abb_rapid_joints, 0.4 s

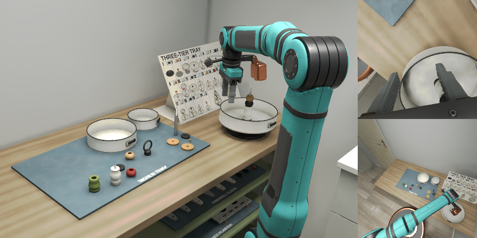R joints -11 -8 111 0 77 87, 558 99 928, 0 -1 -100, 97 26 0, 58. Camera -835 310 1497, 90 -2 -43, 0 -100 4
MoveAbsJ [-11.4,-8.1,111.4,-0.5,76.7,86.7], vmax, fine, tool0;
g_MoveTo 57.8;

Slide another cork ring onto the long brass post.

MoveAbsJ [-23.7,-10.2,120.5,-0.1,69.7,98.8], vmax, fine, tool0;
